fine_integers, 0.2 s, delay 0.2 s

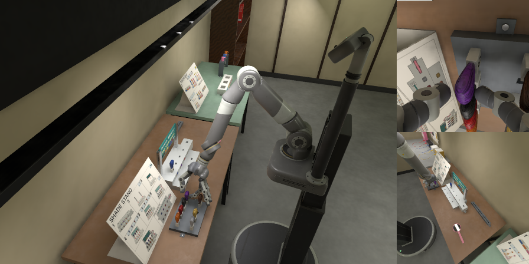R 526 302 948, 23 51 -83, -97 2 -26, 28, tips 0 -27 176, 30 125 157, 0 25 178, -30 125 157. Base. Camera 76 1270 2100, 31 -75 -58, -92 -40 3
52611,30165,94774,-18602,17651,2615,2814,0,-2670,17585,3034,12458,15704,0,2474,17836,-3034,12464,15696,0,0,0

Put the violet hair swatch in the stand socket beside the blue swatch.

52564,30122,94541,-18585,17660,2587,2541,0,-2428,17583,3034,12391,15753,0,2178,17833,-3034,12386,15772,-7,0,-3
